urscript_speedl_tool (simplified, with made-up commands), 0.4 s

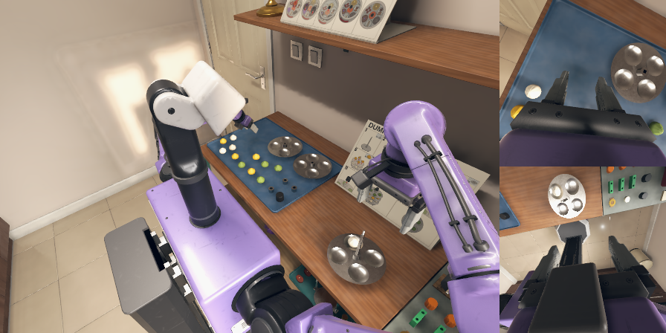R 239 465 359, 0 100 0, 55 0 -84, 94. L -69 762 1175, 38 83 42, 74 0 -67, 52. Base. Camera 863, -7 66 75, 99 10 0

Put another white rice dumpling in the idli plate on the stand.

right: speedl(in_tool([0.000, 0.000, 0.000, 0.00, 0.00, 0.00]), a=5)
right: rq_move(0)
left: speedl(in_tool([-0.052, -0.208, -0.002, 0.33, 0.07, -0.49]), a=5)
left: rq_move(114)
set_base([0.000, 0.000, 0.000])
